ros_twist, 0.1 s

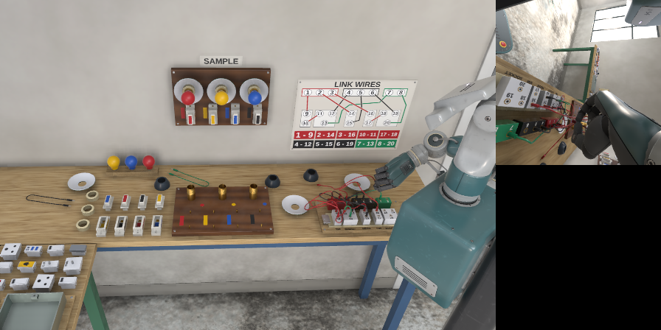R 369 -244 999, 68 25 -68, -35 94 -1, 0, tips 17 38 107, 19 52 109, 7 45 62, -10 44 55, -22 43 50. Base. Camera -174 772 1916, 59 -51 -63, -63 -77 3

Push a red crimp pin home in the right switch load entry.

twist: {linear: {x: -0.076, y: 0.029, z: -0.144}, angular: {x: 0.09, y: -0.40, z: -0.03}}
gripper: {position: 0.000}
thumb: {thumb_x: 0.000, thumb_y: 0.000, thumb_z: 0.000}
index: {index_x: 0.000, index_y: 0.000, index_z: 0.000}
middle: {middle_x: 0.000, middle_y: 0.000, middle_z: 0.000}
ring: {ring_x: 0.000, ring_y: 0.000, ring_z: 0.000}
little: {little_x: 0.000, little_y: 0.000, little_z: 0.000}
cmd_vel: {linear: {x: 0.000, y: 0.000}, angular: {z: 0.00}}
